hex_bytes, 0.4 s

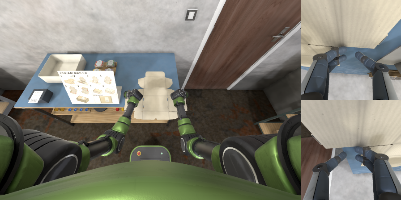R 264 873 523, 0 84 54, -100 0 0, 20, tips 0 -19 145, 12 18 147, -12 18 147. L -172 873 524, 0 84 55, -100 0 0, 20, tips 0 19 146, 12 -18 147, -12 -18 146. Base. Head 0 62. Camera 1696, 0 88 47, 100 0 0

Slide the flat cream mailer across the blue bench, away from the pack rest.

7867D779680080080097080071C7FB80090A7FB8008DB7FF7808207838008008009988008DD7FF8006F57F28007257FF800800800800800
